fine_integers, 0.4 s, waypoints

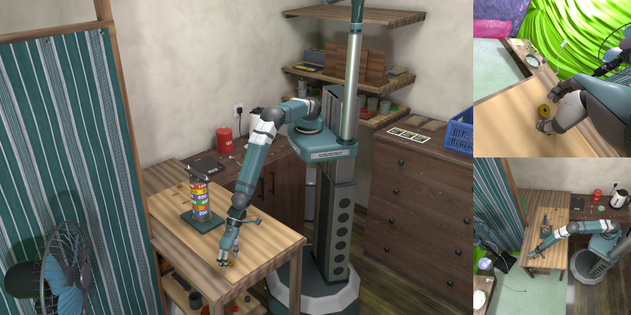R 537 500 40, 0 0 -100, 71 71 0, 52, tips 15 13 124, 24 79 125, 6 80 125. Base. Camera 659 1692 1116, -13 -88 -46, -98 17 -5
53683,49976,3995,-12027,-29008,-1,5160,1537,1297,12441,2386,7910,12540,619,8004,12529,0,0,0

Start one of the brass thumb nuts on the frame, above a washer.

53680,49981,2558,-12039,-29016,-20,4218,1537,1815,12445,2386,7595,12542,618,7678,12529,21,0,-2
